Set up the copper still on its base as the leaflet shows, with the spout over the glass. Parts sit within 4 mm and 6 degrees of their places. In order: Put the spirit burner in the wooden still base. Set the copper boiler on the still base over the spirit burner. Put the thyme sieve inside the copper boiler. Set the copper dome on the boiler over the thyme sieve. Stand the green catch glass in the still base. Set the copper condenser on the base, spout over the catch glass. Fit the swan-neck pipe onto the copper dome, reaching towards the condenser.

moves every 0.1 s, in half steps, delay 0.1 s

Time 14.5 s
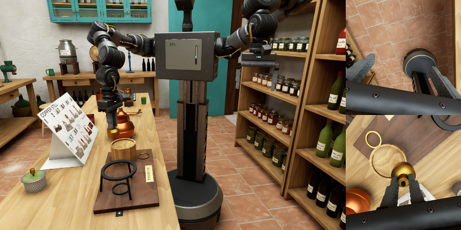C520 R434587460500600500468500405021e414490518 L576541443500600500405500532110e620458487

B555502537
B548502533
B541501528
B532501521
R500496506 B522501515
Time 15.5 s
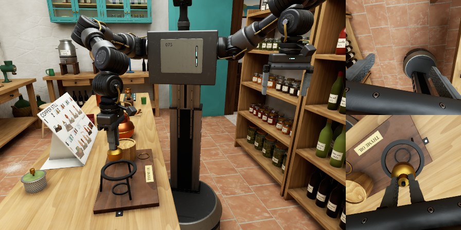C520 R448587418500600499484499401021e419490467 L591541424500600500401500516110e627458471

hold
L499502498
hold
hold
hold
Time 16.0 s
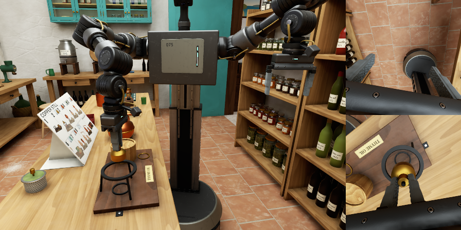C520 R451587417500600500485500401021e421490465 L593541424500600500401500515110e629458473

hold
hold
hold
hold
hold
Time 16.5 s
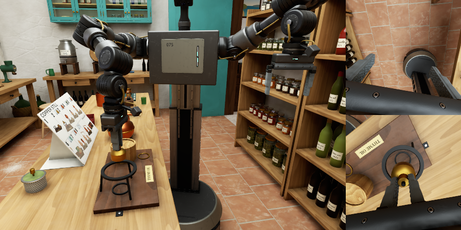C520 R451587417500600499485499401021e421490465 L593541424500600500401500515110e629458473

R498506501
R498518501
R497538503
R496558501
R496578501
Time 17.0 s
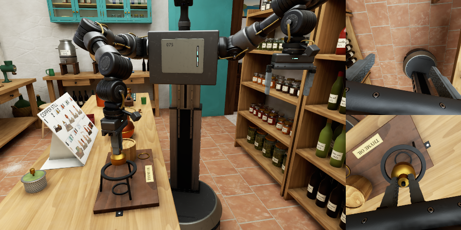C520 R450593418500600500485500401021e421493465 L593541425500600500401500515110e629458473

R497590500
R500588500
R500580500
R501564502e509560498
R500544500e504546502
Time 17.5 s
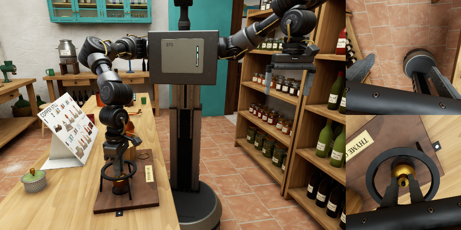C520 R450615418500600500485500401021e424509463 L593541424500600500401500515110e629458473

R498528501
R501518502500500500500
R500508500
hold
hold
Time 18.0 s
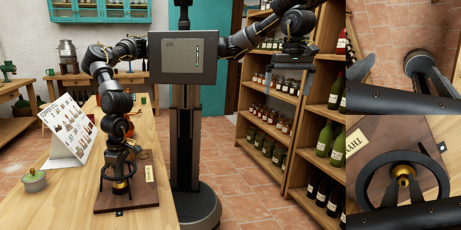C520 R450621418500600500485500401021e425517463 L593541425500600500401500515110e629458473

hold
R500502500500500500517
hold
hold
hold
R500498500
